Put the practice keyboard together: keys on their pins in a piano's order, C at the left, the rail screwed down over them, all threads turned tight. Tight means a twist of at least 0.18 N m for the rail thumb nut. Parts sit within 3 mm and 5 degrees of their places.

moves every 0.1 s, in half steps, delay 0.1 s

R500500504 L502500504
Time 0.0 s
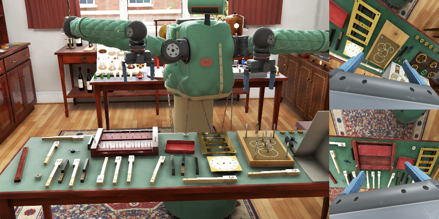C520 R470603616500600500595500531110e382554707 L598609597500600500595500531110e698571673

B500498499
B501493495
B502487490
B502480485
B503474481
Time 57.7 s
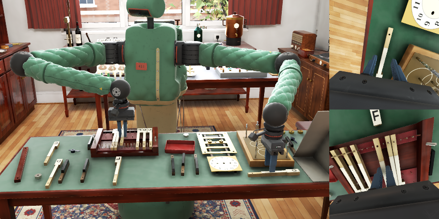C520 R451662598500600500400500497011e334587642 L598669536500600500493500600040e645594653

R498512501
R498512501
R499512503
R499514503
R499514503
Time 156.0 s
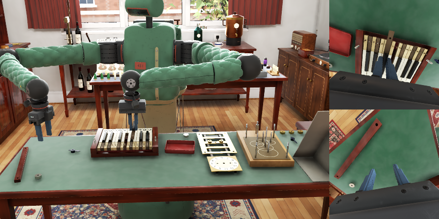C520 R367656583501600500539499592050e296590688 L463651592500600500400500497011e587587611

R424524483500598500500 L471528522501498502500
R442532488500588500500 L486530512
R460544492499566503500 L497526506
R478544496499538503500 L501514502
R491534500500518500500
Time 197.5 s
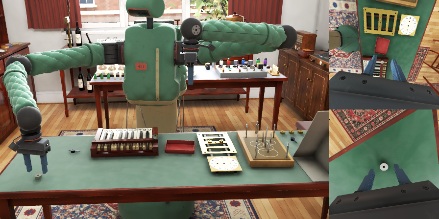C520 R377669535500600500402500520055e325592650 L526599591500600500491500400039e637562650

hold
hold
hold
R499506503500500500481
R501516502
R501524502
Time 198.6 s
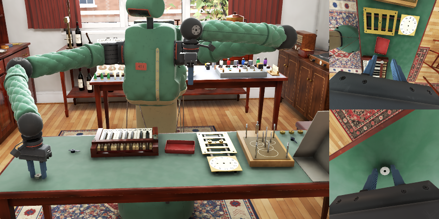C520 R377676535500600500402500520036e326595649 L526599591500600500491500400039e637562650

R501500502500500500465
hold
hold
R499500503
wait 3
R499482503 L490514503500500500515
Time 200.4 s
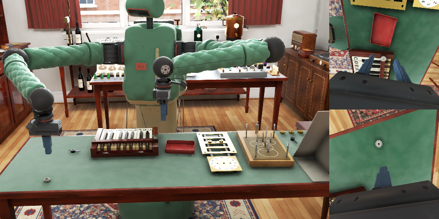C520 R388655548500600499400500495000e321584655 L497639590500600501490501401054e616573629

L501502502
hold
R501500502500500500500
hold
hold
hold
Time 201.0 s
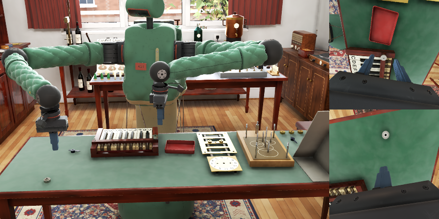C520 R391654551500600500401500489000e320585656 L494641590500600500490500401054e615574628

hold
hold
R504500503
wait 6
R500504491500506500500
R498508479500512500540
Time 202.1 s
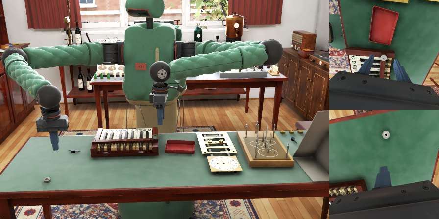C520 R391654551500600500401500489000e320585656 L495641590500600500490500401054e615574628

R494516458500522500540
R491524439498530501540
R491528430498534501540e555518449
R489526431498530501522e555518451
R491518444498520501500e553514454
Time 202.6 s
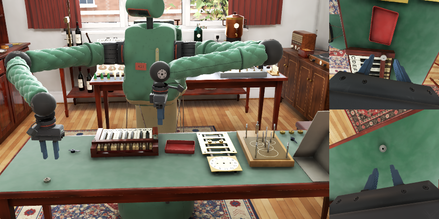C520 R389659538500600500401500510041e327588648 L495641590500600500490500401054e615574628

R494514463500510500500
R496508479
R499502489498502501500
hold
hold
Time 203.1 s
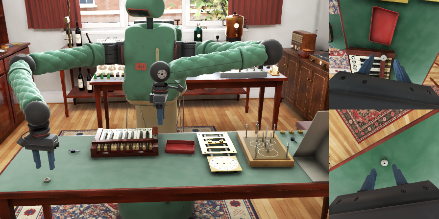C520 R388662529500600500402500520045e333589643 L495641590500600500490500401054e615574628

hold
R501502502500500500494
R501508502
R501512502
R499512503
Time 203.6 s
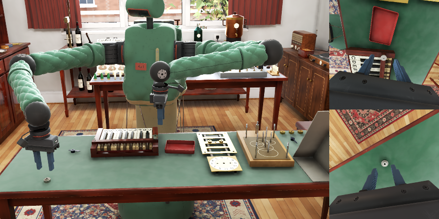C520 R388663528500600500402500521039e334590643 L495641590500600500490500401054e615574628

R499510503
R499510503
R501512502
R501512502
R501512502
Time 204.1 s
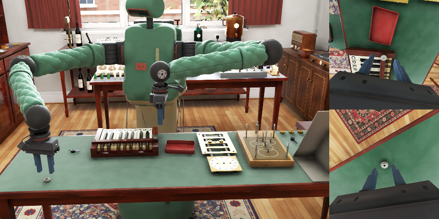C520 R387666528500600500402500521039e334591643 L495641590500600500490500401054e615574628

R499510503
R499510503
R499512503
R501512502
R501512502
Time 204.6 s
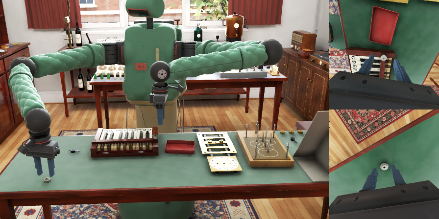C520 R387669528500600500402500521039e334593642 L495641590500600500490500401054e615574628

R501512502
R501512502
R501512502
R501510502
R501510502e516506487
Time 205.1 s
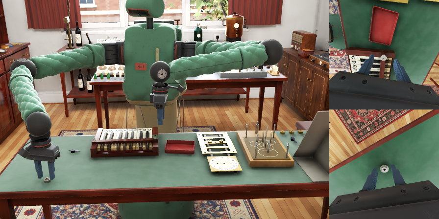C520 R387673528500600500402500521039e334595642 L495641590500600500490500401054e615574628

R501510502
R501510502
R499512503
R499510503
hold
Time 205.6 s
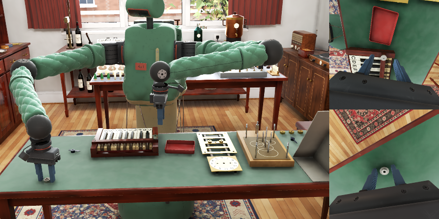C520 R387676528500600500402500521039e334596642 L495641590500600500490500401054e615574628

hold
R501500502500500500461
hold
hold
hold
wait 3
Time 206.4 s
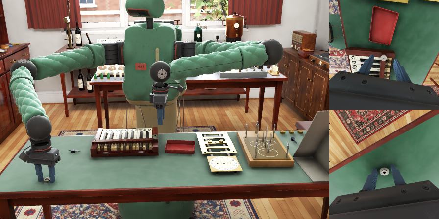C520 R387676528500600500402500521031e335596642 L495641590500600500490500401054e615574628

hold
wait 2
R501492502499500498500
R504480503499500494500
R504464503500500491500
R504448503498500488500
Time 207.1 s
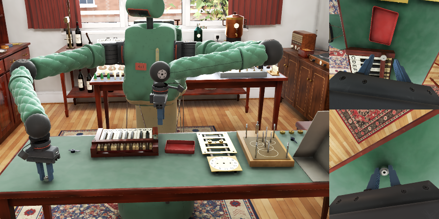C520 R388673528503600500402503521024e334596642 L495641590500600500490500401054e615574628

R504430503497500481500e496486505 Le492504493
R505416502498500479500e496480505
R507402501499500476500e496488505
R507398501498498474500e496490505
R505396502497498472500e496486505
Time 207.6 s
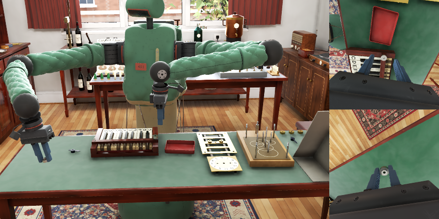C520 R389651528521598498404521520024e329591647 L495641590500600500490500401054e615574628

R508400503498498474500e502492499
R507396501498498474500e506490495
R508396503497498472500e507490492
R509396504497498472500e506492495
R514394509497498472500e505490497 L501498502
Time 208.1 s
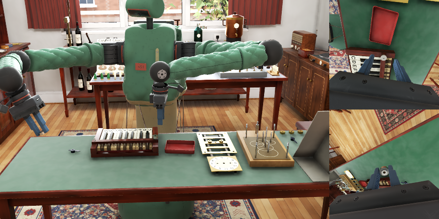C520 R391624528545589495412545517024e325586651 L495641590500600500490500401054e615574628

R520402521496498475500e503494496 L499494503500500504500
R530408536496498475500e494498505 L499486503501500511500
R545424556497498472500e481508519 L496470502502500521500
R555444571497496472500e475518525 L495458503501500529496
R561466581497498472500e467528533 L495454503501500533500
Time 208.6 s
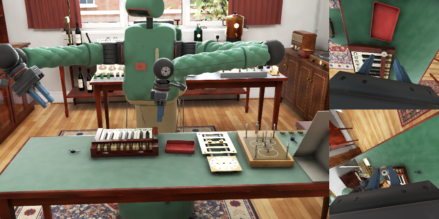C520 R398600537565576493425565514024e319584656 L494637590489599501490500401054e618575630

R562482585497498472500e467536535 L494452501502500535500
R562492585497498472500e471540531 L494452501502500535500
R564498584497498472500e475542529 L492450502502500535500
R564498584495498473500e474542532 L494452501504500534500
R562498585495498473500e479540529 L494452501504498534500
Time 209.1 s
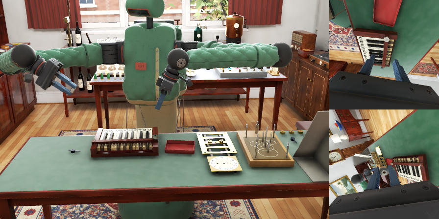C520 R415595559581557492443582510024e308592669 L491623591459591504490499401050e629580638

R561498586497498472500e481536528 L495450503504498534500
R564498588497498472500e484540526 L496448505502500535500
R563496587495498473500e489542522 L495448503501500533500
R567496585495498473500e491538518 L497446504502500535500
R569500577495498473500e499544507 L500452504504500534500
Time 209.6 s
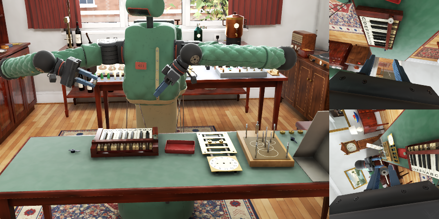C520 R432594582593536491465593505024e301601680 L490609591433574506491500400050e637585645

R577494566495498473500e508546494 L504448503504500534500
R584496553496498475500e525570474 L510450506502500535500
R588498544498500474500e540596461 L516456510502500535500
R583496529497500477500 L511470512502500535500
R572494517496500479500 L498482517502500535500
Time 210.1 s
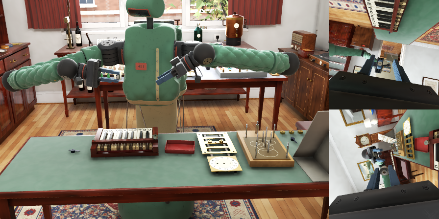C520 R454593596599513491487599502024e304617678 L492596592413549508491500400050e644593653

R558498508498500483500 L477492517504500534500
R543498505500500487500 L459492512504500534500
R526498502e532540474 L448494509502500535500
R514500502500500496500 L448494509501500533500
R506500503 L452494507502500530500
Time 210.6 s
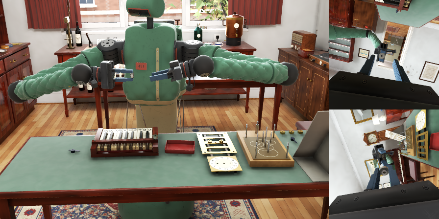C520 R466592597600501491499600500024e312629671 L484593595402519509491500400050e644606654

R502500504499500498500 L458492506503500528500
L470494507502500521500
L482498505500500513500
hold
hold
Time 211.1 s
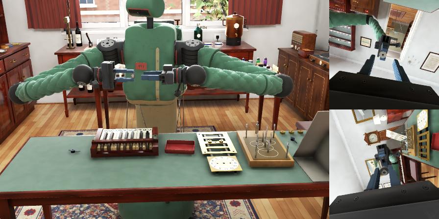C520 R467592597600500491500600500024e314632670 L476592596400500509491500400050e639619650

hold
L499500503
hold
hold
hold
R497502504
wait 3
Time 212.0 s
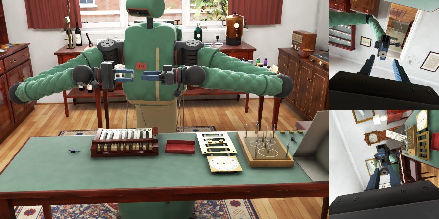C520 R467592597600500491500600500024e313632670 L476591596400500509491500400050e638620650

L488502504
L479502504
L471502506
R499500503 L465502507
L465502507
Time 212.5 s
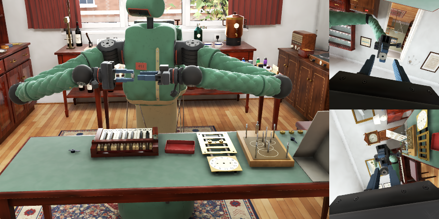C520 R467592597600500491500600500024e313632670 L471592596400500509491500400050e636620647

L467502506
L473500505
L482500505
L493502504
hold
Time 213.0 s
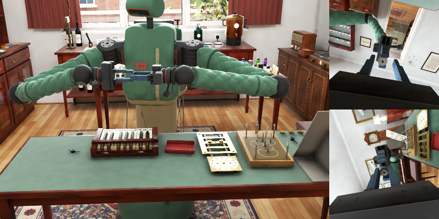C520 R467592597600500491500600500024e313632670 L464592597400500509491500400050e632619642

hold
L499500503500500500460
L499500503500500500460
L499500503500500500460
L501502502500500500464
L500502500
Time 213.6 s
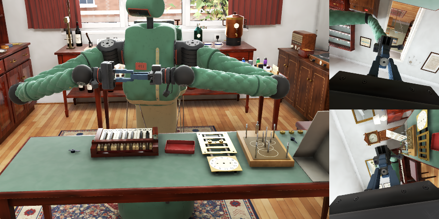C520 R467592597600500491500600500023e313632670 L464592597400500509491500400023e632618642

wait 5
R500500504500500500516
hold
hold
hold
R496500502
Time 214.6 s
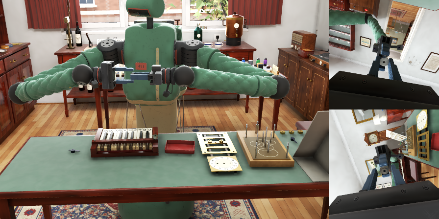C520 R467592597600500490500600500039e313631670 L464592597400500509491500400023e632619642

R490500503
R475500504
R460500505
R454500506
R452500507e492528524
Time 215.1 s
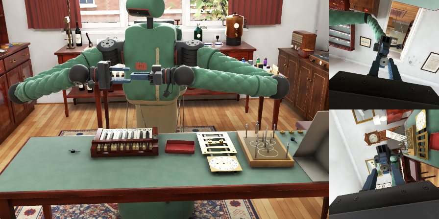C520 R462591597600500490500600500039e311633674 L464592597400500509491500400023e632619642

R455502505499498507500e491512518 L502502504499500494500
R462508504501500520500 L505506502499500485500
R467506506502500530500 L510504502497500477500
R465508507502500535500 L513508502495500469500
R466510504502500535500 L514508502496500466500
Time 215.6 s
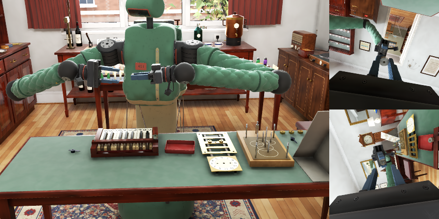C520 R450592598599513491487599501039e305628680 L465593597401510509491500400023e633610642

R466510504502500535500 L514508502498500465500
R464508505502500535500e491442496 L515508499498500465500
R463508506502500535500e495444494 L515508499498500465500
R464508505503500532500e500452491 L514508502499500467500
R464508505504500534500 L514508502497500468500
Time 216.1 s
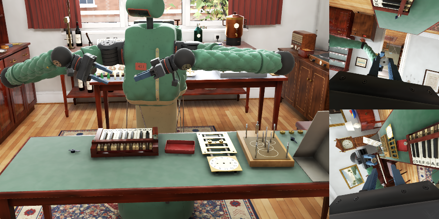C520 R440595599590543491457590504039e301612682 L469595596409541509491500400023e634588642

R463508506502500535500 L516508501496500466500
R462508504502500535500 L519508501498500465500
R462506504502500535500 L519506501498500465500
R463506506502500535500 L517508502496500466500
R463506506502500535500e509462482 L517506502496500466500
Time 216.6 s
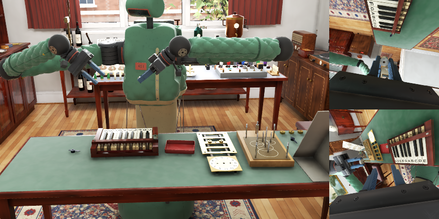C520 R430597600572569493431572506039e300601681 L473597596426567507491500400023e630572641

R462506504502500535500e510460484 L520504499497500468500
R460506505502500535500 L521504501498500465500
R463504506503500532500 L519504501496500466500
R463506506503500532500 L519506501497500468500
R463504506502500535500e513462482 L521504501499500467500
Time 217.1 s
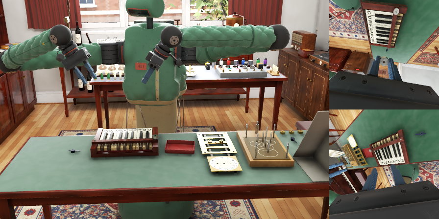C520 R419598601547588495412547508039e301592679 L478598596450586505491500400023e623559638

R461504507502500535500e514458484 L521504501498500465500
R458500506502500535500e514462484 L521504501496500466500
R460502505502500535500e515470481 L520502503497500468500
R463502506502500535500 L521500501497500468500
R467502506502500530500 L521502501497500468500
